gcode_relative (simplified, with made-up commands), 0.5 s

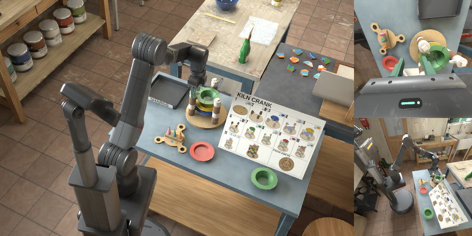R 563 -219 220, 0 0 -100, 97 -24 0, 48. Base. Camera -767 -372 1531, 65 12 -75, 21 -98 3

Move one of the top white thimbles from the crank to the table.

G91 G1 X36.1 Y15.3 Z-6.1
